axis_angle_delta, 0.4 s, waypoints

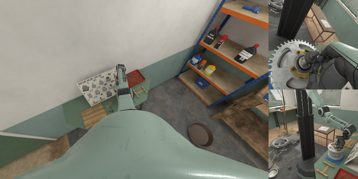R 608 107 141, 9 -3 -100, -92 38 -9, 1, tips 22 41 129, 25 70 130, 8 52 89, -13 49 80. Base. Head -3 58. Camera 99 -3 992, 53 -3 -85, -5 -100 0

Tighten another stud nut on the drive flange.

rotation: 0.00 0.01 -1.00 7.4; gripper: 0.0; thumb: 0.1 0.5 -0.3; index: 0.1 -0.6 -0.2; middle: 0.0 0.0 -0.3; ring: 0.0 0.0 -0.3
base: 0.0 0.0 0.1
